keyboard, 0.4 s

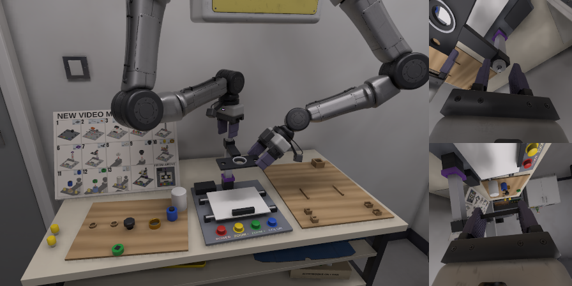R 142 390 752, -69 71 -17, 23 -1 -97, 63. L 50 335 850, 0 100 1, -70 -1 72, 38. Base. Camera 584, 0 41 91, 100 -1 0

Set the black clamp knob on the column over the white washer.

R> x6 L> a57 f22 s39 q5 z9
